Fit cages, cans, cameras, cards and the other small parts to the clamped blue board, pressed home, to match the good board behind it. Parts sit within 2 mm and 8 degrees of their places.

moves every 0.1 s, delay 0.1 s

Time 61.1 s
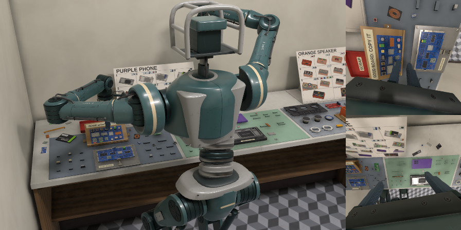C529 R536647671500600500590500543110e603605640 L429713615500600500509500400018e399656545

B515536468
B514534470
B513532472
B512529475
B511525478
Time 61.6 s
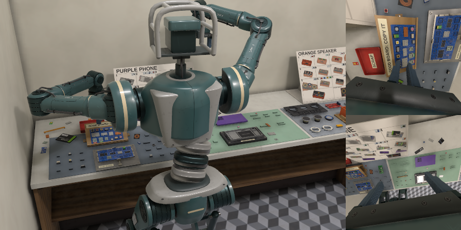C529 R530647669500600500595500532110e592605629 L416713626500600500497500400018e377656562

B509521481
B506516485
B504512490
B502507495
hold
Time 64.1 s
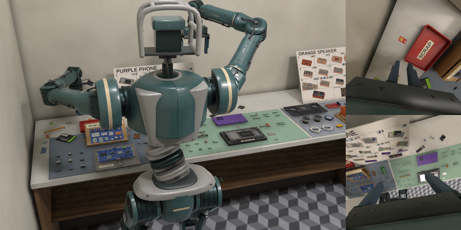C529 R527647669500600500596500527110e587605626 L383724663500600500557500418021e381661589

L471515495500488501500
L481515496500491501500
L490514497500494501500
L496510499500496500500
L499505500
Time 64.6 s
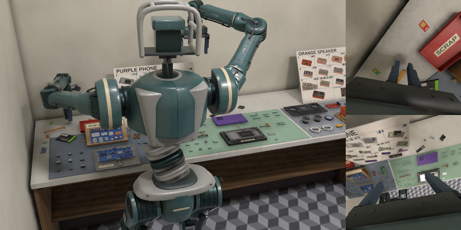C529 R527647669500600500596500527110e587605626 L371732661500600500571500429021e381664588

hold
hold
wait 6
L498503504
L496506507500501500500
L496508509
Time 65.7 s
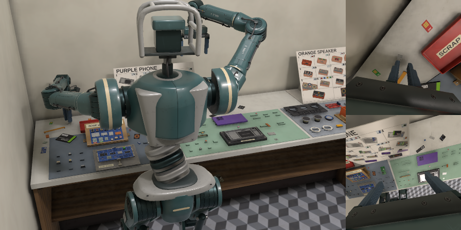C529 R527647668500600500596500527110e587605626 L371733662500600500571500430021e382665589

L496507508
L497506505
L499506502
L500506500
L500505500
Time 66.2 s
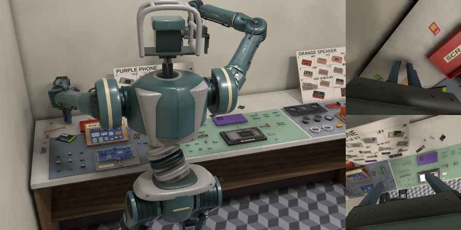C529 R527647669500600500596500527110e587605626 L369737665501600499571499429021e387666594

L500504500
L500503500
L500502500
hold
hold
L500501500
L500499500
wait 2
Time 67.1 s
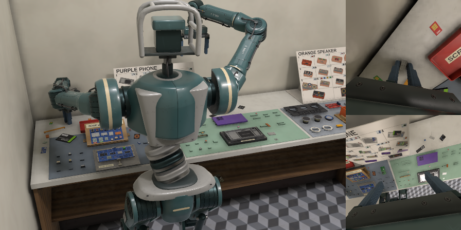C529 R527647669500600500596500527110e587605626 L369738665500600500571500429021e387667594

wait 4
L500499500500501500500
hold
L500500500
hold
hold
hold
L500500500500500500490
hold
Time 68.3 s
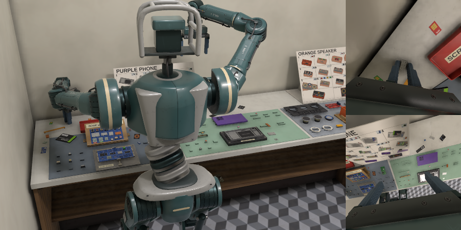C529 R527647669500600500596500527110e587605626 L369737665500600500570499429021e387667594

hold
hold
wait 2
L500497500
L500493500
L501487500
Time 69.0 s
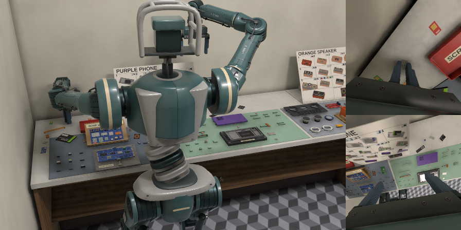C529 R527647669500600500596500527110e587605626 L369737665500600500570499428014e387667593

L503482499
L511479497e488487490
L520478495
L531479491
L539480489
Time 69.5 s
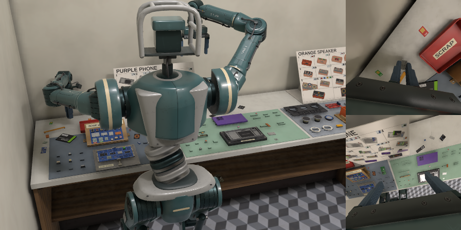C529 R527647669500600500596500527110e587605626 L374728664500600500570500428014e382662590

L545482487
L548483487
L550485487
L550486487
L550486486e502495504
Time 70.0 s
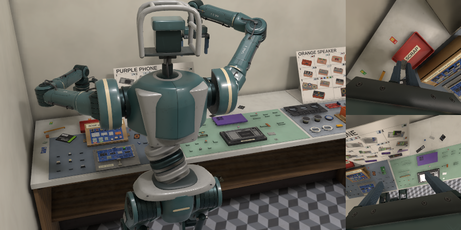C529 R527647669500600500596500527110e587605626 L400717656500600500570500429014e378659584

L550485487e504493507
L550485487
L549485487
L546485488
L540486489
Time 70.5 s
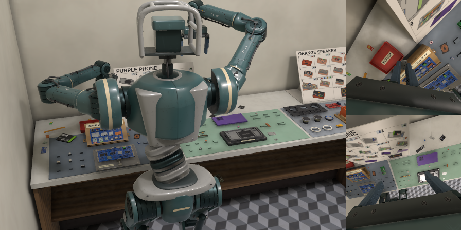C529 R527647669500600500596500527110e587605626 L424710650500600500570500429014e380657588

L532488491
L526490493
L518493495500500500500
L511495497
hold
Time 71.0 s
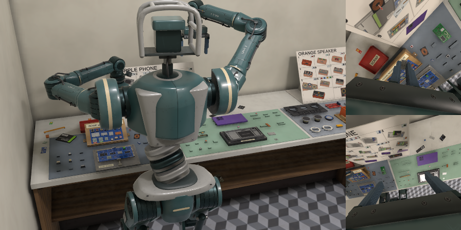C529 R527647669500600500596500527110e587605626 L440704645500600500570500429014e385656594

L502499500
hold
hold
B500499501
B497498508
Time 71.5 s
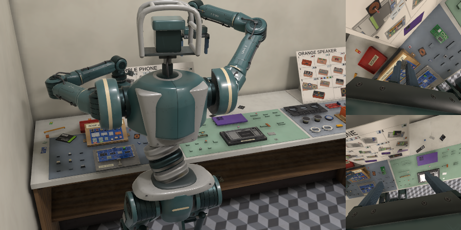C529 R527647669500600500596500527110e587605626 L441703645500600500570500429014e386656595

B493494520
B489490535
L500500499 B485485549
B481482560
B478480568
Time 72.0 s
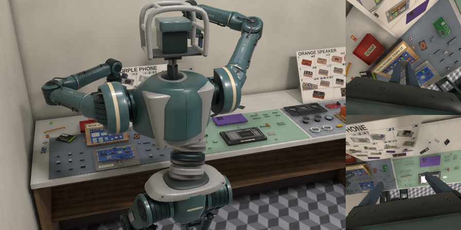C529 R517647667501600500591500540110e583605633 L435704631500600500579500439014e387656574

B477478572
B477478574
B478478572
B480480567
B482482559
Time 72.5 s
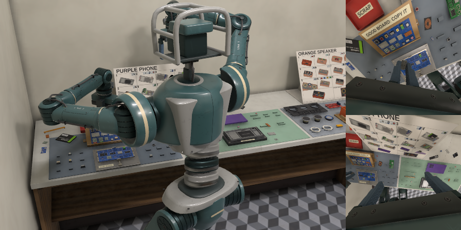C529 R501647661501600500579500561110e573605642 L430704606500600500592500460014e395656542

B485486549
B489490535
B494494520
hold
hold
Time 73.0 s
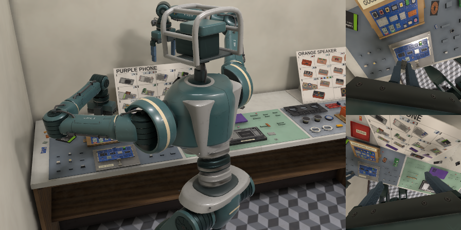C529 R492647656501600500570500571110e565605648 L429704592500600500596500473014e406656521

hold
hold
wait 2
L500501500500501500500
L501502500500502500500
L501504500500504500500
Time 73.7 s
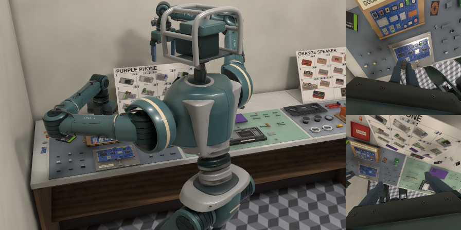C529 R492647656501600500570500571110e565605648 L429704593500600500596500472014e406656521

L502506499500507500500
L502508499500509500500
L503510499500511500500
L504512499500513500500
L505514499500516500500
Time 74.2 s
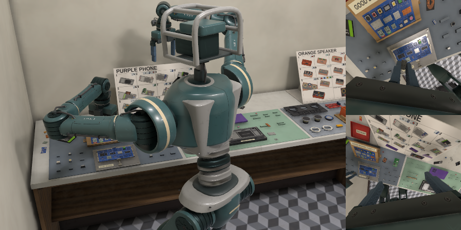C529 R492647656501600500570500571110e565605648 L430707592500600500591500459014e406657521

L505515499500518500500
L505515499500518500500
L506515498500518500500
L506516498500519500500
L506516499500519500500
